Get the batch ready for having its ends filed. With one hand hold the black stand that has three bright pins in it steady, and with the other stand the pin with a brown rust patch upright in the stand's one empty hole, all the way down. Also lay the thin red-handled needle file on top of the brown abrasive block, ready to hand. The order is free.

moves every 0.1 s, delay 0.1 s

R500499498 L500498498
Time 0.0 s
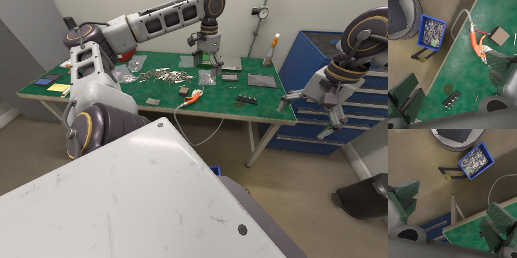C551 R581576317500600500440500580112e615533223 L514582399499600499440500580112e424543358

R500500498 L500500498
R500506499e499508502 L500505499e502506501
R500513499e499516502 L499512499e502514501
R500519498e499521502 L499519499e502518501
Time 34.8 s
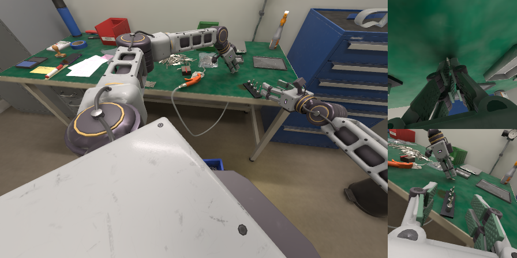C551 R585589376472524593596500529063e615571222 L559606446555581521465499594005e451550368

L495504489500500501530
L498502494
hold
hold
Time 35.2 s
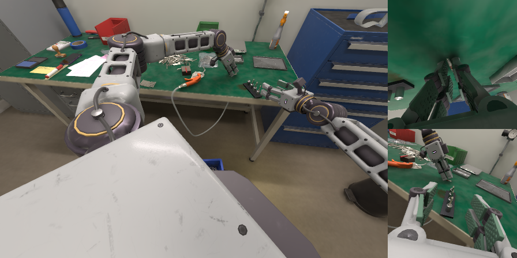C551 R585589376472525593596500529063e615571222 L557607442555581521465499594019e446550367

hold
hold
L499497498
L499491498499500502500
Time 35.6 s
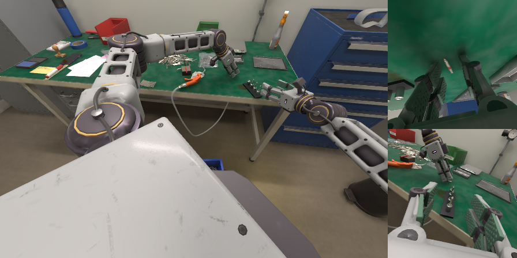C551 R585589376472525593596500529063e615571222 L557607442555581521465499594036e446550367

L499485498498500505500
L498488498496500511500
L496496497494500517500e534491505
L496500496492500520500e543490505
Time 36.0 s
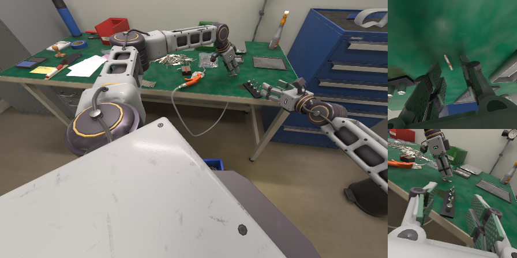C551 R586589376472525593596500529063e615571222 L556604441547586518465500594036e450549367

L495499496492500522500e549491503
L495499495492500522500e553491500
L495498495493500520500e553493498
L496497496495500516500e546497496
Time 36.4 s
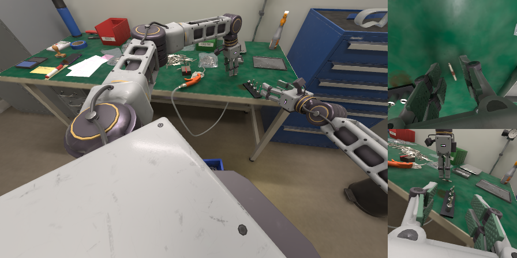C551 R585589376472525593596500529063e615571222 L554605440518598506465501594036e468544369

L497497497496500512500e538502494
L498498497498500507500
hold
hold
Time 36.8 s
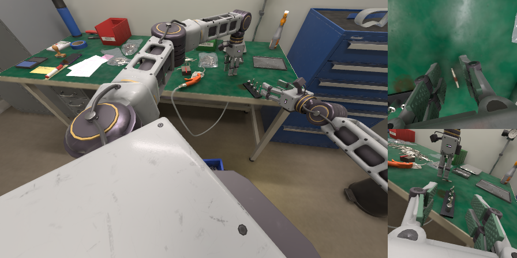C551 R585589376472525593596500529063e614570222 L552604439501600500466501594036e481543367

hold
L499498499500500500480
L500500498
L500501498501499500500
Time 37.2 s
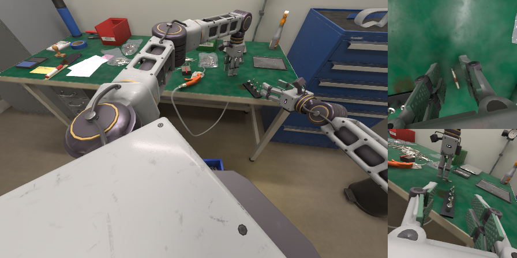C551 R585589376472525593596500529063e615571222 L552605439500600500465500594034e481543367

L500502498
L499502498
L500502498
L500502498
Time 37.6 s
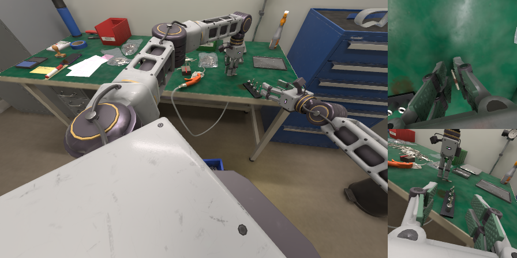C551 R585589376472525593596500529063e615571222 L552606439500600500465500594016e481544367

L500503498
L499503498
L499503498
L499502498
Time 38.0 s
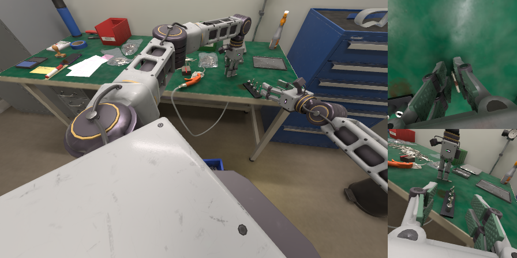C551 R585589376472525593596500529063e614571222 L552608439500600500465500594016e481545367

L500502498
L500503498
L499503498
L499498498
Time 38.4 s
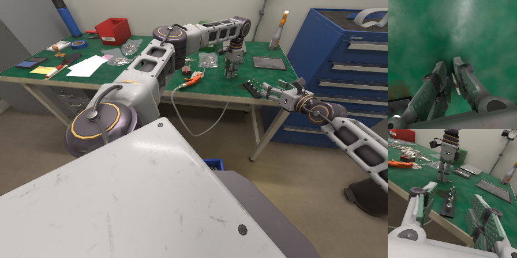C551 R585589376472525593596500529063e615571222 L553610439500600500465500594016e481546367

hold
hold
hold
hold
hold
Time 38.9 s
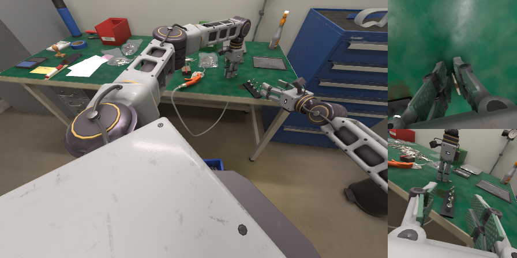C551 R585589376472525593596500529063e615571222 L552610439500600500465500594016e481546367

L499499499500500500496
L499499499500500500484
hold
hold
hold
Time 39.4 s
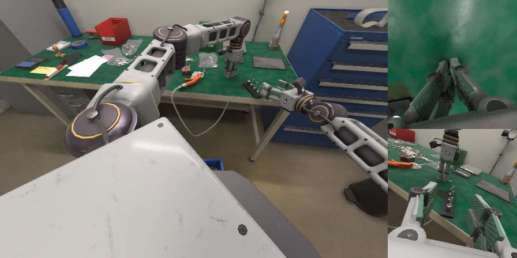C551 R585589376472525593596500529063e615571222 L552610439500600500465500594005e481546367

hold
hold
R498507507500500500470 L500484497500503500500
R497516517500501500468 L500469496500506500500
R495519522 L499461496500512500500
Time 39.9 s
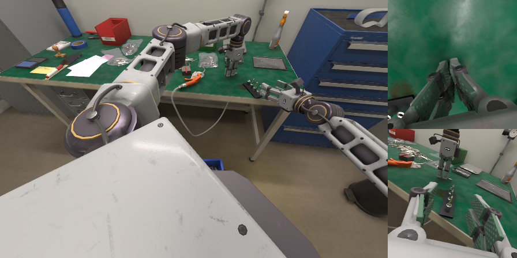C551 R585592379472525593596500529058e613572223 L553606439500600500468500595005e481545367

R495517523 L499463494500518500500
R493514524 L499474493500523500500
R493510524 L499486493500527501500
R492508524 L499493493501528501500e502496500
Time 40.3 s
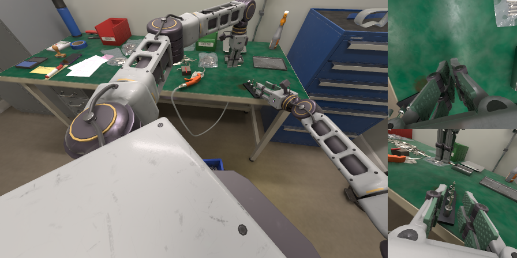C551 R583599390472525593596500529031e602580234 L552594437500600500497500600005e479541367

R492507523 L499495493501528500500
R493506518 L499495493500529500500
R495506512500501500476 L500495493499529500500
R498503505 L500495493500528500500
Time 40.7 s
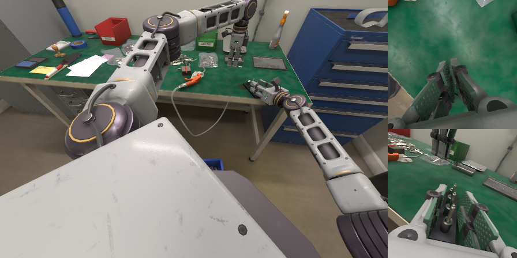C551 R580603399472525593596500529031e589582244 L552592435500600500540500592005e477539367

R499499500 L500495493501528500500
L500495493501528501500
L500495494503528501500e499497500
L500495495506527502500
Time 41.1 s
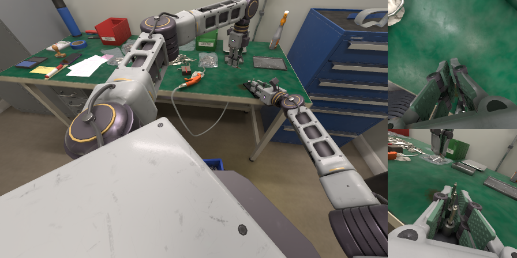C551 R580604401473524593596500528015e586582246 L553591433500600501575499566005e475540368

L499494495510526503500
L500496495513525503500
L500495496515524503500
L500495496517522503500
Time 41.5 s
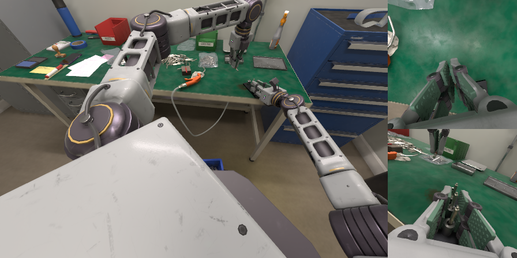C551 R580604401473524593596500528015e586582246 L553590431499598518595495531005e468538368

L500495496519521502500
L500495496520520501500
L500495497520519500500e473501497
L501495497520519498500
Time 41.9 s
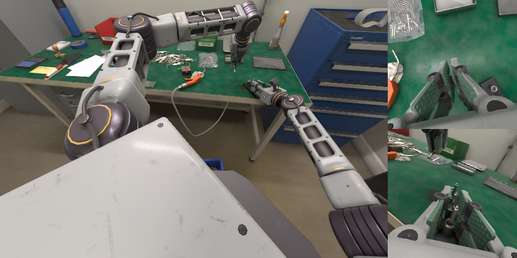C551 R580604401473524593596500528015e586582246 L553588430507589545600494497005e456539368

R499498498 L501495496521519496500
L500496496521518494500
L501495496520518492500
L501495496520519491500
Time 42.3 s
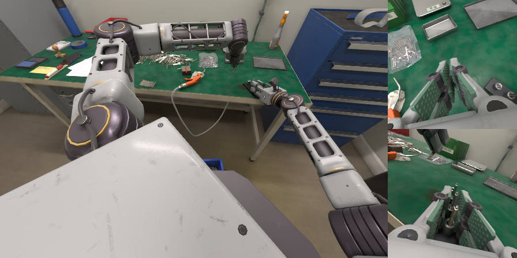C551 R580604401473524593596500528015e586582247 L553587429528570566594493467005e442542365

L501495496520518490500
L501495496519517489500
L501495496517516489500
L501497496514514491500
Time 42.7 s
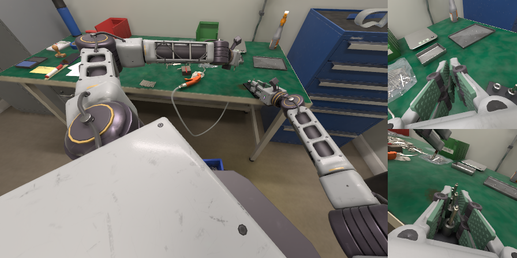C551 R580604401473524593596500528015e586582247 L554585428555543571581493442005e428548360

L501498497511511493500
L501498498509509494500
L501498499509508494500
L502499500508507495500
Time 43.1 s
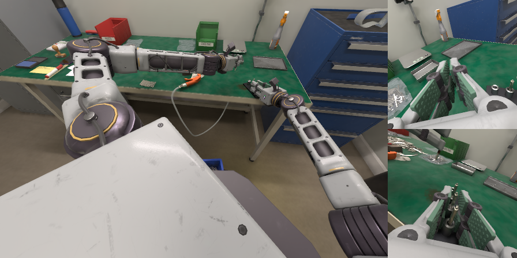C551 R580604401473525593596500528015e586582247 L555585427570524567569496428005e421550357

L505502502507506495500
L507504503506506495500
L507504503505506496500
L508505503504505496500
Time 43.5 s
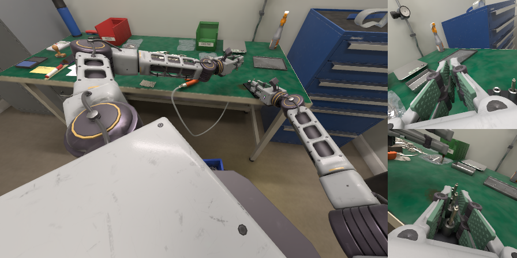C551 R580604401473525593596500528015e586582247 L557587428578512561562499422005e422551357

L511508506504504496500
L512509506503504496500
L507504503
L501499499501501499500
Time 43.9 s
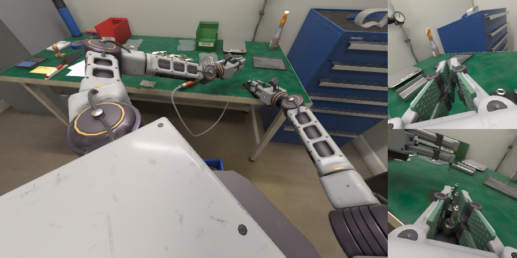C551 R580604401473525593596500528015e586582246 L562591431582505556557499418005e428552360

hold
hold
L506498490
L512499480
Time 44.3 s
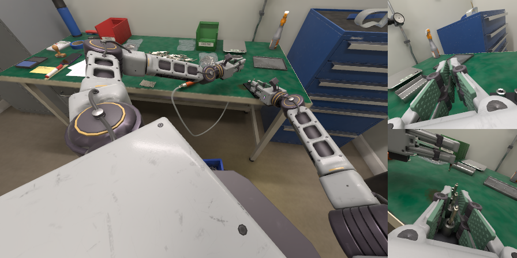C551 R580604401473525593596500528015e586582247 L562591431583504556556499417005e428552360

L515499475501499501500
L514499476e509498505
L513499477e510497505
L512499479
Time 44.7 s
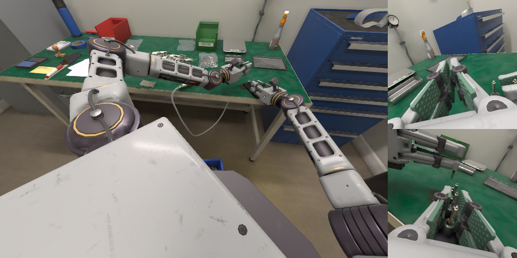C551 R580604401473525593596500528015e586582247 L568592421582505557557500418005e431552362

L510502483
L507503488
L504501493
L501499496
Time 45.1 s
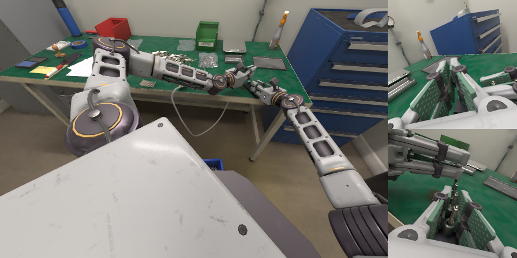C551 R580604401473524593596500528015e586582247 L572593415582505557557500418005e433552363

L500498498
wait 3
L500498499
L500500499
L500502499
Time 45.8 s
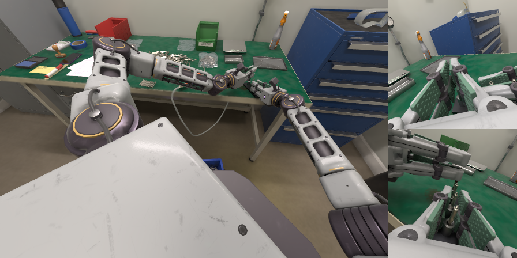C551 R580604401473524593596500528015e586582247 L572593414582505557557500418005e434552363

L500503499
L500503498
L500503498
L500503499
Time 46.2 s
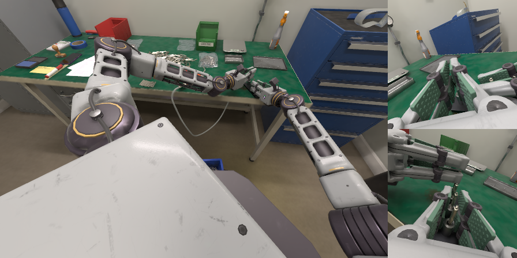C551 R580604401473524593596500528015e586582247 L572595414582505557557500418005e434552363

L500503499
L500503499
L500503499
L500503499
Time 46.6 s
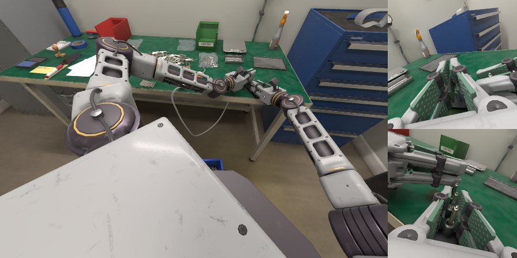C551 R580604401473524593596500528015e586582247 L572597414582505557557500418005e435553363

L500503499
L500503499
R499498498500500500500 L500498499
hold
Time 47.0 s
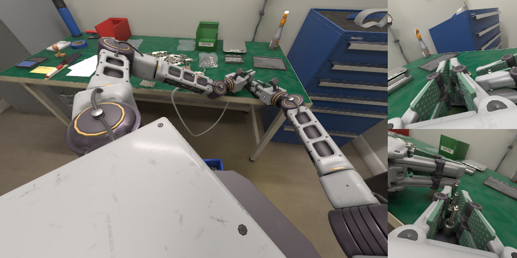C551 R580604401473524593596500528015e586582247 L572599414582504557557500418005e436553364

hold
hold
hold
hold
L500498499500500500510
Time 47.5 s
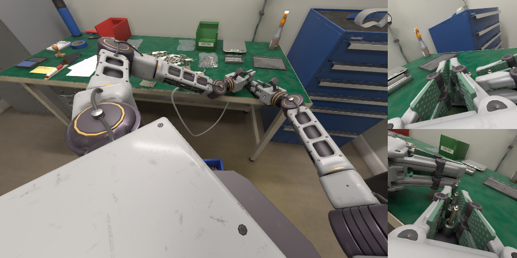C551 R580604401473524593596500528015e586582247 L572599414582505557557500418005e436553364

L499498498500500500509
L491495493
L484492488499498501500
L486490491496496503500
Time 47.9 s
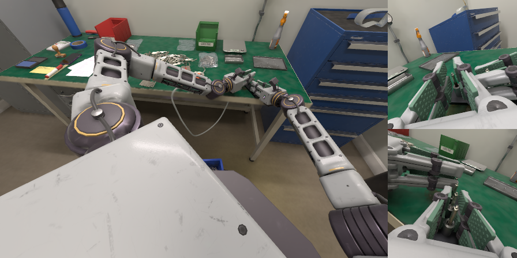C551 R580604401473524593596500528015e586582247 L570598413582505557557500418015e434553363

L494489496494494506500
L498488498493493507500
L498488497492493507500
R500498498 L497488497492493508500
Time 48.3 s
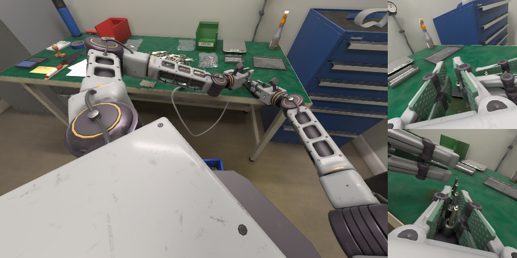C551 R580604401473524593596500528015e585582247 L567594411575518563565498424015e429551361

L498488498492493508500
L498488498492492508500
R500498498500500500515 L498487498491491509500
L498486499490490510500
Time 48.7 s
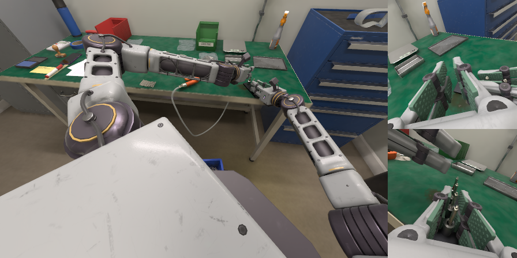C551 R580604401473525593596500528015e586582247 L566590410564535568573497432015e430549361

L498486499488489510535
R501495493 L499488499485487511500
R503491486 L501491501482485512500
R506488479501500501500 L504494503480485511500e539480509
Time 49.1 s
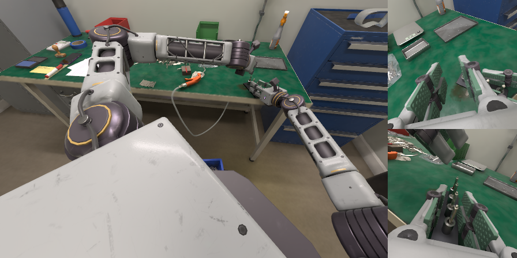C551 R580603399473525593596500528030e587582246 L565585410545558568584498446043e438544364

R507488473501500501520 L505498504479484509500
R507487470 L505499505479484508500
R507484470 L505500504479484507500
R506480471500499500500 L505499504478485506500
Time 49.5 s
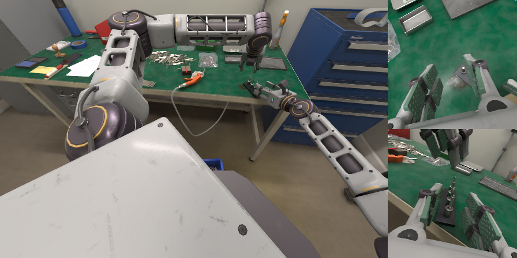C551 R584599388474524593596500527050e601581235 L567585413520582553595497469050e453537367

R506474472 L506500504478485505500
R505474477 L506500503478485503500
R503478483 L506500503479486502500
R500485489 L505499504480486501500
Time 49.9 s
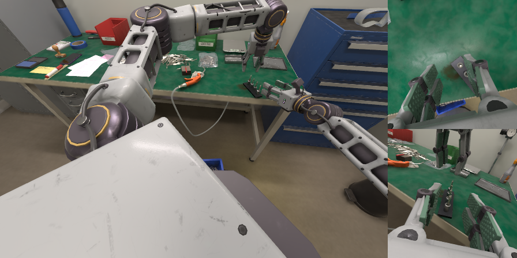C551 R587590378473524593596500527050e613572224 L570585415505597525600496492050e469534368

R499492495 L505499504480486500500
L505500503481487500500
L505500502483489499500
L504500501485489499500
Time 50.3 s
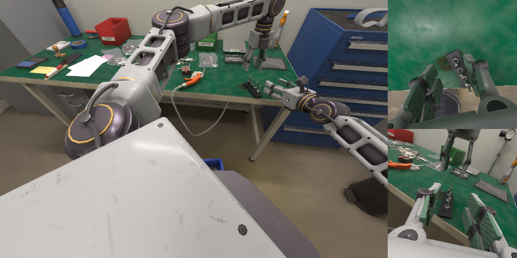C551 R587587377473524593596500528050e615570222 L572586417503600495599498514050e484536366

L502503500487490499500
L501507499489492498500
L499506498493495498500
R499498498 L500501498
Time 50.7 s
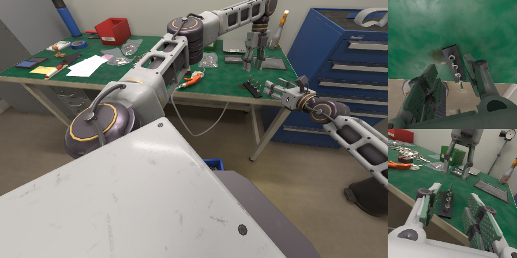C551 R587587376473524593596500528050e615570222 L573589418507597476596500527050e494539363

L499499498
hold
hold
hold
L501510495500499501484
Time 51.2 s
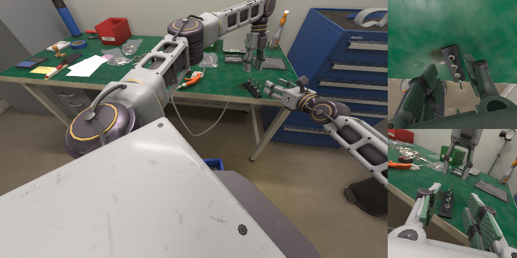C551 R587587376473524593596500528050e615570222 L573589418508597475596500528050e494540363

L502521491e502508500
L502526490e499508501
L501525491
L501524492
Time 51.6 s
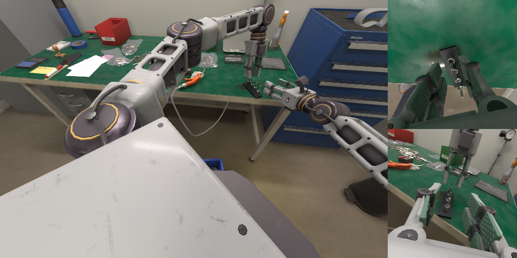C551 R587588376473524593596500528050e615570222 L574597415507597475596501529034e493542364

L501519493
L500510495
hold
hold
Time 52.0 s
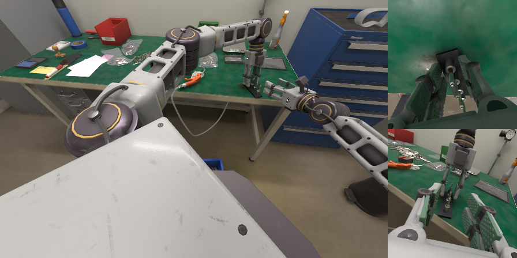C551 R587588376473524593596500528050e615570222 L575606413507597475596501529034e491546365

L500497498500500500474
hold
hold
hold
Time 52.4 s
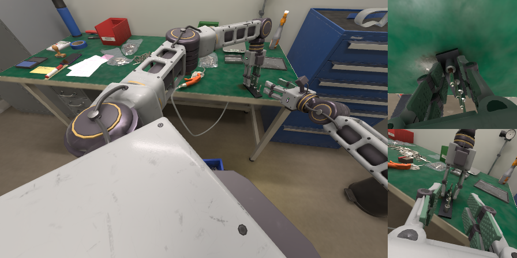C551 R587588376473524593596500528050e615570222 L575606413507597475596501529023e491546365

hold
hold
hold
hold
